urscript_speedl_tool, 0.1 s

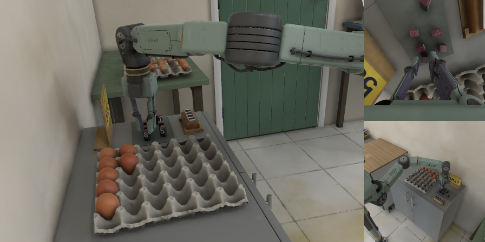R -138 383 852, 0 100 0, 97 0 -25, 23. Base. Camera 435, -4 41 91, 100 9 0

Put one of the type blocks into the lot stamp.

speedl(in_tool([-0.003, 0.002, 0.024, 0.00, 0.00, 0.00]), a=5)
rq_move(206)
set_base([0.000, 0.000, 0.00])
